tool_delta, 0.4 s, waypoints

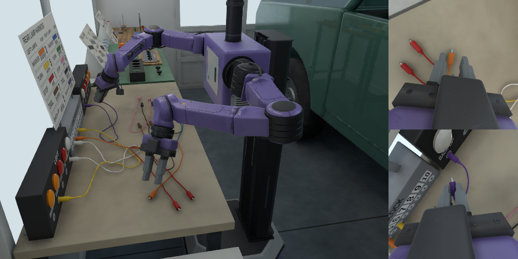R -417 535 1324, -50 83 25, 52 6 85, 12. L -124 565 778, -21 86 -46, -91 0 42, 30. Base. Camera 626, 0 46 89, 100 0 0

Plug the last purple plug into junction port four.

R403381443531498446488 L501497501501500499500 B500500500
